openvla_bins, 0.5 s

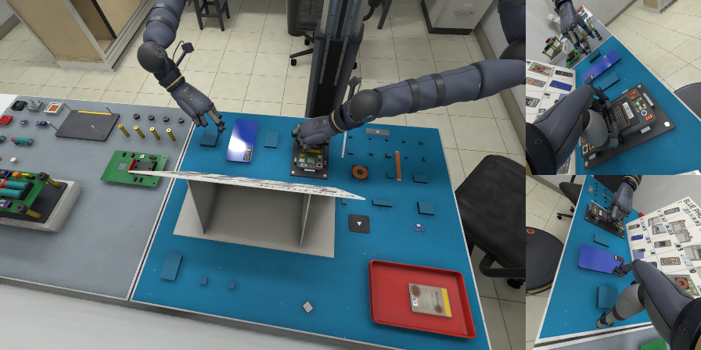R -171 -166 780, 6 49 87, 84 45 -31, 94, tips 15 -8 124, 24 101 126, 6 102 125, -10 40 66, -21 39 60. L 145 -97 767, 6 44 90, 99 11 -12, 18, tips 17 -24 105, 17 -71 106, 6 -44 74, -10 -40 66, -22 -39 60. Base. Camera 649, -5 -49 -87

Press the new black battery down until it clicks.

128 128 128 128 128 128 251 128 128 128 128 128 128 128 128 128 128 128 128 128 128 128 128 125 123 128 128 128 76 128 128 128 128 127 128 128 128 128 128 128 128 128 128 128 128 128 128
